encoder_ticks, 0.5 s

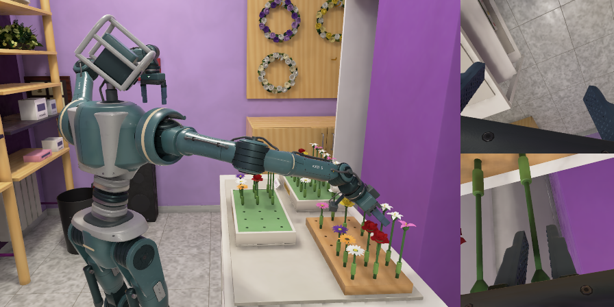R joints 95 96 -114 66 68 -34 42, 356 -823 163, 41 -57 -71, 81 59 0, 22. L joints 140 39 -104 100 131 -102 60, 373 164 465, 0 0 -100, 0 100 0, 110. Torso joints 492. Base. Camera -700 -972 639, 80 54 -26, 56 -83 0
3133,3145,753,2803,2816,1658,2523,22,3642,2492,864,3183,3537,888,2734,110,492,0,0,2048

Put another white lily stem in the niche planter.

3132,3143,753,2804,2810,1656,2527,0,3642,2492,864,3182,3537,888,2734,110,492,0,0,2048
